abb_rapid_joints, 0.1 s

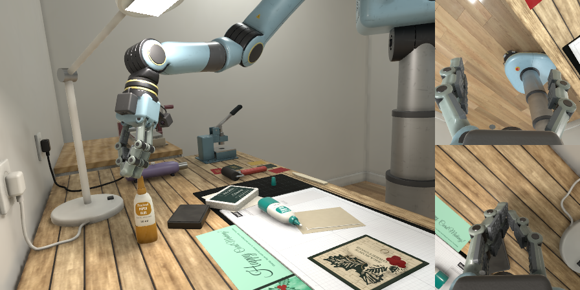R joints 24 37 58 42 -63 -21, 550 -562 145, 43 0 -90, 0 -100 0, 0. L joints 26 0 88 0 -114 0, 500 242 210, 0 0 -100, 0 -100 0, 104. Torso joints 591. Camera 983 -208 287, -91 -37 -19, -36 93 -7
T_ROB_R: MoveAbsJ [23.9,36.7,57.6,42.3,-63.0,-20.8], vmax, fine, tool0;
T_ROB_R: g_MoveTo 0.0;
T_ROB_L: MoveAbsJ [26.1,0.0,88.1,-0.1,-113.8,0.0], vmax, fine, tool0;
T_ROB_L: g_MoveTo 104.0;
Set_torso [591.5];

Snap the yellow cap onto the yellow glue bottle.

T_ROB_R: MoveAbsJ [22.7,37.4,60.4,42.3,-64.1,-19.1], vmax, fine, tool0;
T_ROB_L: MoveAbsJ [26.1,0.0,88.3,-0.1,-113.9,0.0], vmax, fine, tool0;
